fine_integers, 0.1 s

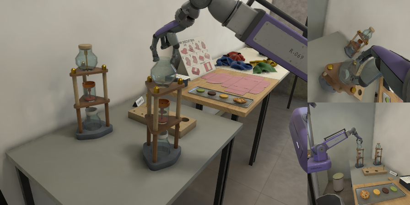R 608 94 407, 0 0 -100, 98 -18 0, 47, tips 15 15 122, 24 76 123, 6 76 123, -8 29 64, -17 31 56. Base. Camera 355 849 587, 32 -86 -40, -93 -36 2
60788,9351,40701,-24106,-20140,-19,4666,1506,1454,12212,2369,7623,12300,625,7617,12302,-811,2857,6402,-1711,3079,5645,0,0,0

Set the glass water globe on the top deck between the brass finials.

60813,9364,39925,-24107,-20142,-12,3220,1506,2854,11912,2269,6823,12200,626,6817,12102,-866,2894,6274,-1677,3101,5743,5,-24,-1
